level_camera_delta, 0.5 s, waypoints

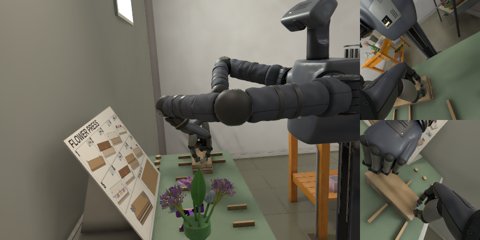R 50 356 1136, 1 100 0, -98 1 -20, 8, tips 15 30 124, 16 62 126, 6 44 74, -10 40 66, -22 39 60. L 47 356 979, 0 100 0, -98 0 -20, 7, tips 15 -31 124, 15 -62 125, 7 -44 74, -10 -40 66, -21 -39 60. Base. Camera 423, -2 21 98, 100 8 0

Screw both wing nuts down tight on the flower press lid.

R500484500500500501504t501500500i499503499m499500500r500500500l501500499 L500484500500498500503t500502500i500498500m500500499r500500500l500500499 B500500500
